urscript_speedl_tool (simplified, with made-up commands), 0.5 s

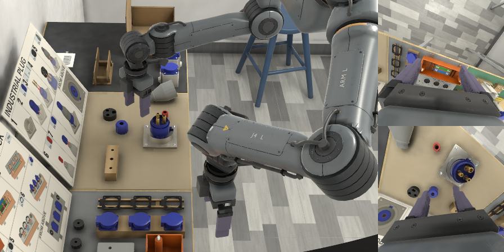R -113 1170 1399, 1 100 0, 69 0 -72, 58. L 96 1058 902, 0 100 0, 21 0 -98, 94. Base. Camera 1271, 2 66 75, 100 -3 0

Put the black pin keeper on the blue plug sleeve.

right: speedl(in_tool([-0.041, -0.189, 0.086, 0.00, 0.00, 0.39]), a=5)
right: rq_move(99)
left: speedl(in_tool([0.000, 0.000, 0.000, 0.00, 0.00, 0.00]), a=5)
left: rq_move(0)
set_base([0.000, 0.000, 0.000])
